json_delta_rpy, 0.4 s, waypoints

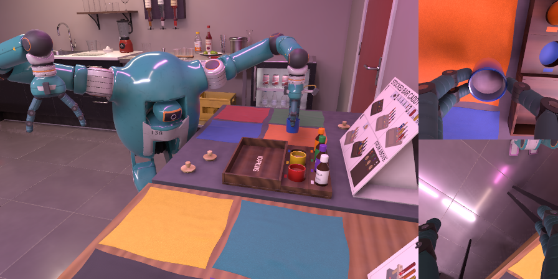R 328 -380 192, 0 0 -100, 0 100 0, 126, tips 0 -75 146, 12 74 147, -12 74 147. L 389 444 100, 0 0 -100, 78 -62 0, 42, tips 0 30 145, 12 -29 146, -12 -29 147. Base. Camera 1298 -259 485, -86 33 -38, 37 93 -2

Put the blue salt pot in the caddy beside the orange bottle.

{"right": {"position": {"x": -0.1, "y": 0.0, "z": 0.0}}, "left": {"position": {"x": 86.5, "y": -88.5, "z": -3.4}, "rotation": {"roll": 0.0, "pitch": 0.0, "yaw": -4.7}, "grip": 0.22, "thumb": {"thumb_x": 0.0, "thumb_y": -13.2, "thumb_z": -3.4}, "index": {"index_x": 0.0, "index_y": 9.9, "index_z": -2.0}, "middle": {"middle_x": 0.0, "middle_y": 10.0, "middle_z": -2.0}}}
